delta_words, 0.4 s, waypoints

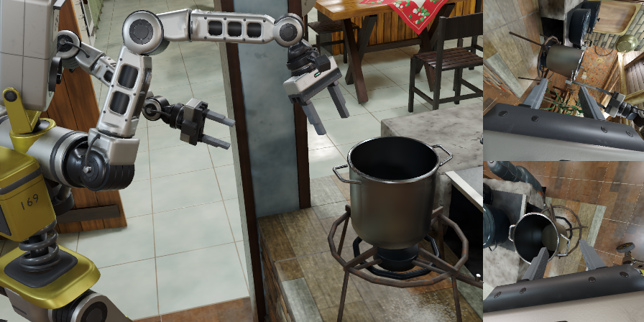R 142 478 1021, 37 91 -17, -78 21 -59, 60. L -98 598 1254, 90 31 -31, 29 -95 -13, 60. Camera 1016, -5 48 88, 99 10 0

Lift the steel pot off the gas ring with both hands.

R right 31 down 33 near 9 tipnear 5 ccw 16 tipright 3 L right 37 down 28 near 13 tipnear 5 ccw 2 tipright 10
